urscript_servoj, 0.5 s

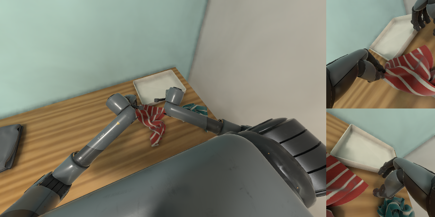R joints 2 39 -36 119 -2 -80 70, 491 -219 896, 0 1 -100, 93 -38 -1, 46, tips 16 16 123, 26 78 125, 6 78 125, -15 78 121. L joints 24 28 -54 112 10 -75 47, 509 0 925, -1 0 -100, -94 34 1, 0, tips 14 -40 124, 24 -51 125, 6 -51 125, -13 -47 121. Torso joints 746. Base. Head -22 58. Camera 114 -26 1487, 49 -20 -85, -38 -93 0
servoj([0.0334, 0.6880, -0.6306, 2.0835, -0.0328, -1.4020, 1.2187]) # right
rq_move(133) # right
set_thumb([0.016, 0.016, 0.123]) # right
set_index([0.026, 0.078, 0.125]) # right
set_middle([0.006, 0.078, 0.125]) # right
set_ring([-0.015, 0.078, 0.121]) # right
servoj([0.4245, 0.4832, -0.9379, 1.9536, 0.1726, -1.3030, 0.8229]) # left
rq_move(255) # left
set_thumb([0.014, -0.040, 0.124]) # left
set_index([0.024, -0.051, 0.125]) # left
set_middle([0.006, -0.051, 0.125]) # left
set_ring([-0.013, -0.047, 0.121]) # left
set_torso([0.746])
set_base([0.000, 0.000, 0.0000])
set_head([-0.3851, 1.0115])

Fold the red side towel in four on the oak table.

servoj([0.0760, 0.5341, -0.7226, 1.8651, -0.1964, -1.4472, 1.4458]) # right
set_thumb([0.017, 0.015, 0.123]) # right
set_index([0.027, 0.078, 0.125]) # right
set_ring([-0.016, 0.078, 0.121]) # right
servoj([0.4228, 0.4829, -0.9391, 1.9523, 0.1703, -1.3007, 0.8242]) # left
set_thumb([0.024, -0.083, 0.100]) # left
set_index([0.022, -0.025, 0.111]) # left
set_middle([0.006, -0.038, 0.118]) # left
set_torso([0.747])
set_base([0.000, 0.000, 0.0003])
set_head([-0.3833, 1.0113])
